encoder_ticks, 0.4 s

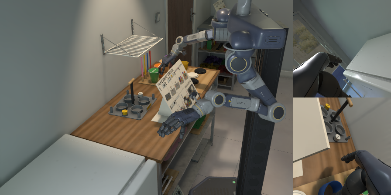R joints 94 73 -105 60 115 -48 -76, 391 -587 144, 1 -12 -99, 91 42 -4, 96, tips 15 -11 123, 24 102 126, 6 104 125, -10 40 66, -21 39 59. L joints -8 -32 36 135 2 -43 17, 360 388 287, 43 25 -87, -75 -43 -50, 96, tips 15 12 123, 21 -106 124, 4 -106 125, -13 -107 122, -28 -104 102. Torso joints 725. Base. Camera 348 1377 1009, 9 -87 -48, -100 -8 -5
3121,2876,857,2732,3357,1500,1188,96,15,-11,123,24,102,126,6,104,125,-10,40,66,-21,39,59,1956,1688,2459,3589,2076,1563,2241,96,15,12,123,21,-106,124,4,-106,125,-13,-107,122,-28,-104,102,725,0,0,2048

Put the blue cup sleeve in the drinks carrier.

3077,2782,945,2515,3407,1456,917,96,15,-11,124,24,104,125,6,104,125,-10,40,66,-21,39,59,1956,1688,2462,3589,2079,1563,2240,96,15,12,123,21,-106,124,4,-106,125,-13,-107,122,-28,-104,102,725,0,0,2048
